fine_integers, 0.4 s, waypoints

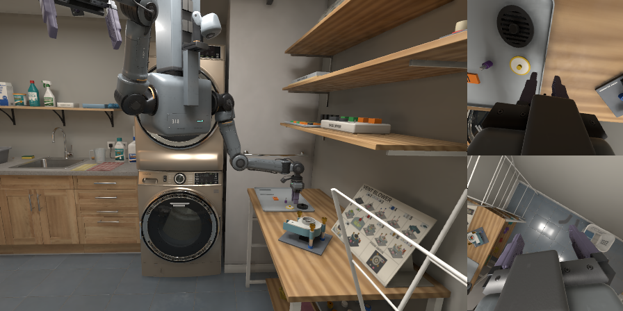R 507 -500 1645, 43 0 -90, 0 -100 0, 94. L 309 618 970, 0 0 -100, 74 -68 0, 33. Base. Camera 1054 -633 1515, -71 68 -19, 69 72 3
50748,-49985,164492,30625,39,6964,9400,30902,61824,96986,28721,12644,-9,3289,0,0,0

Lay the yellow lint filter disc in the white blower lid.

50757,-49978,164492,30623,38,6962,9400,25528,65402,94366,28651,12980,-4,3289,-14,15,0
